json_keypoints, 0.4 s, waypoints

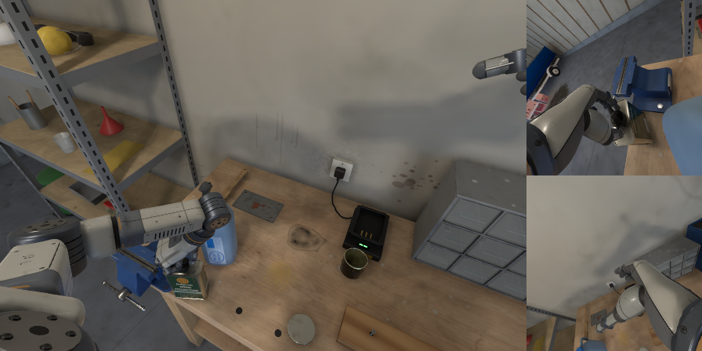R 463 -59 671, 36 78 -50, 86 -49 -14, 96, tips 15 -12 123, 21 106 124, 4 106 125, -13 107 122, -28 104 102. L 317 380 160, -1 0 -100, 62 -79 -1, 32, tips 15 -22 124, 24 -69 125, 6 -69 126, -10 -40 66, -21 -39 60. Camera 114 39 761, 66 35 -67, 47 -89 0
{"right": {"points": [419.1, -152.7, 731.8, 413.0, -30.3, 679.3, 512.8, -87.2, 663.1], "thumb": [14.9, -12.0, 123.1], "index": [21.1, 105.6, 124.2], "middle": [3.9, 106.3, 125.3], "ring": [-12.5, 106.7, 121.6], "little": [-28.2, 104.3, 102.2]}, "left": {"points": [318.5, 380.1, 280.5, 333.3, 359.7, 160.3, 301.5, 400.5, 160.6], "thumb": [15.2, -22.4, 124.3], "index": [23.5, -68.7, 125.4], "middle": [6.3, -69.4, 125.5], "ring": [-9.9, -39.9, 65.7], "little": [-21.1, -38.7, 59.5]}}

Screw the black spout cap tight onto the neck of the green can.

{"right": {"points": [419.3, -152.8, 731.7, 413.1, -30.4, 679.3, 512.9, -87.3, 663.1]}, "left": {"points": [318.5, 379.9, 271.0, 327.3, 367.0, 150.9, 307.5, 392.5, 151.1], "thumb": [17.6, -49.7, 116.5], "index": [22.1, -54.2, 121.7], "middle": [6.1, -57.7, 121.0], "ring": [-9.8, -39.9, 60.8], "little": [-20.3, -39.6, 54.8]}}
